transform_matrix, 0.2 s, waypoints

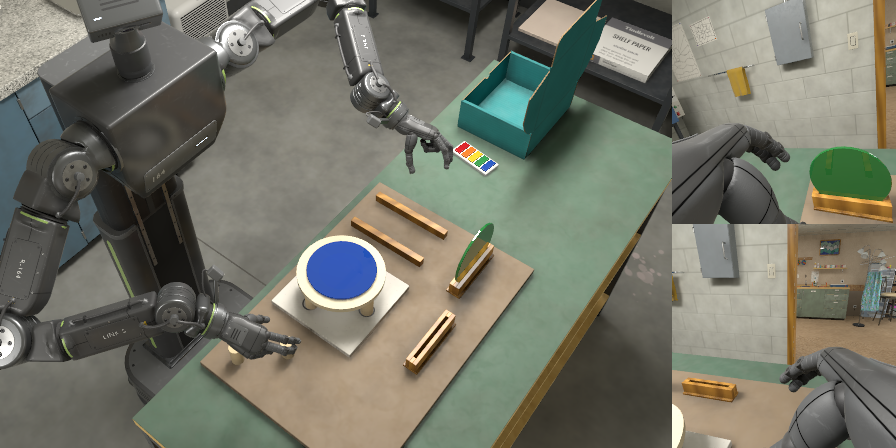R 479 -126 1046, 18 66 -72, 98 -12 14, 70, tips 13 -2 105, 20 81 106, 5 80 105, -8 34 55, -18 32 50. L 476 369 1074, 48 -29 -83, -78 -58 -25, 61, tips 13 -2 105, 20 -76 105, 6 -76 105, -8 -34 55, -18 -33 50. Base. Camera 992 -566 2205, -40 48 -78, 78 62 -2
right matrix: -0.001 0.983 0.185 0.479 0.737 -0.124 0.665 -0.126 0.676 0.137 -0.724 1.046; gripper: 0.070; thumb: 0.013 -0.002 0.105; index: 0.020 0.081 0.106; middle: 0.005 0.080 0.105; ring: -0.008 0.034 0.055; little: -0.018 0.032 0.050
left matrix: 0.407 -0.778 0.479 0.476 -0.764 -0.577 -0.289 0.369 0.501 -0.248 -0.829 1.074; gripper: 0.061; thumb: 0.013 -0.002 0.105; index: 0.020 -0.076 0.105; middle: 0.006 -0.076 0.105; ring: -0.008 -0.034 0.055; little: -0.018 -0.033 0.050
base: 0.000 0.000 0.000

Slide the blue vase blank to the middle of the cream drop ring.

done
